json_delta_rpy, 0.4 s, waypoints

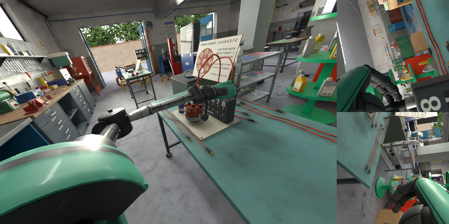R 447 -381 1138, 54 -30 -78, 56 82 8, 24, tips 15 27 124, 24 66 126, 6 66 126, -10 41 65, -22 39 59. L 713 325 986, 88 33 -34, -40 90 -16, 9, tips 9 -34 124, 24 -55 124, 6 -61 126, -10 -43 55, -22 -42 51. Base. Head 51 22. Camera 156 72 1241, 49 72 -49, 76 -63 -17

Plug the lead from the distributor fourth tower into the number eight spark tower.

{"right": {"position": {"x": 0.2, "y": 0.2, "z": -0.2}, "grip": 0.24, "thumb": {"thumb_x": 0.1, "thumb_y": 0.3, "thumb_z": 0.8}, "index": {"index_x": 0.0, "index_y": -0.8, "index_z": -0.1}, "middle": {"middle_x": -0.1, "middle_y": -0.2, "middle_z": -0.8}, "ring": {"ring_x": 0.0, "ring_y": 0.0, "ring_z": 0.1}, "little": {"little_x": 0.2, "little_y": -0.1, "little_z": -0.6}}, "left": {"position": {"x": 0.2, "y": 0.3, "z": -0.3}, "rotation": {"roll": 0.1, "pitch": 0.2, "yaw": 0.0}, "grip": 0.23, "thumb": {"thumb_x": 4.2, "thumb_y": 6.5, "thumb_z": 0.1}, "index": {"index_x": 0.9, "index_y": -8.7, "index_z": 0.1}, "middle": {"middle_x": -0.1, "middle_y": -5.9, "middle_z": -0.9}, "ring": {"ring_x": 0.0, "ring_y": 2.0, "ring_z": 4.0}, "little": {"little_x": 1.0, "little_y": 2.0, "little_z": 3.0}}}
